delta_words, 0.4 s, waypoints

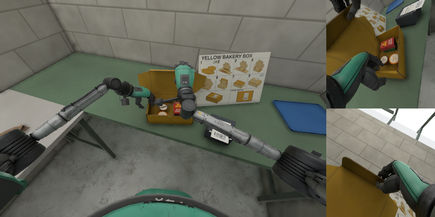R 66 304 489, -2 41 91, 0 -91 41, 8, tips 15 35 124, 22 58 125, 4 58 124, -12 57 121, -27 56 109. L -88 476 432, 10 99 6, -89 11 -44, 35, tips 13 -22 122, 23 -74 128, 3 -71 126, -13 -69 121, -27 -71 110. Base. Head 4 46. Camera 569, 0 76 65, 100 0 0

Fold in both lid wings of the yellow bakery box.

R right 10 up 40 near 40 tipnear 14 ccw 1 tipleft 1 open 22t500490500i500512500m500511501r500512501l499516500 L up 1 away 1 tipnear 1 close 3t501499501i498504497m500501500r500500500l500499500 B500500500 E499500
